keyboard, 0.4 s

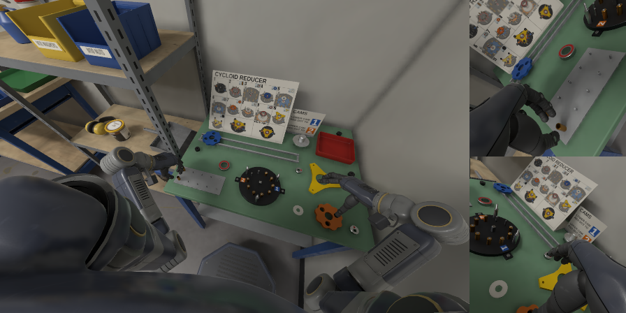R 327 515 205, -23 97 10, -23 -16 96, 96, tips 15 -12 123, 21 106 124, 4 106 125, -13 107 122, -28 104 102. L -254 585 334, 0 100 0, -65 0 -76, 21, tips 15 -29 125, 24 -65 126, 7 -65 125, -10 -40 66, -22 -39 60. Base. Head 16 54. Camera 643, 0 81 59, 100 0 0

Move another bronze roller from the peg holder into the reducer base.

L> d2 f7 s2
